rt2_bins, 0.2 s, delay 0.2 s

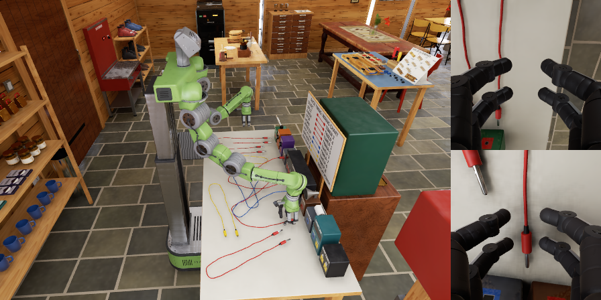R 514 -446 827, -7 -1 -100, -22 98 0, 30, tips 19 -23 146, 18 23 147, -18 23 146, -18 -23 147. L 399 411 903, 0 0 -100, 0 100 0, 30, tips 18 23 147, 18 -23 147, -18 -23 147, -18 23 147. Base. Camera 186 -1363 1918, 2 82 -57, 100 -5 -3

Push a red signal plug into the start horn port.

0 129 128 118 128 128 128 209 128 132 128 128 124 128 128 124 128 128 132 128 128 128 128 128 128 128 194 128 128 128 128 128 128 128 128 128 128 128 128 128 128 128
